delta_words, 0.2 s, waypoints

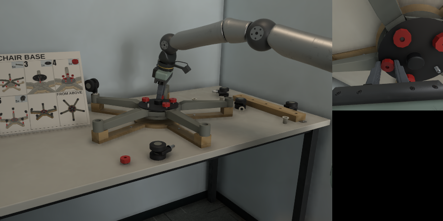R -22 341 1284, -17 97 18, -26 14 -96, 29. Camera 427, 0 30 95, 100 -1 0

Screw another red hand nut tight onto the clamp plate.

R right 1 down 1 near 1 tipnear 5 cw 25 tipleft 5 close 29
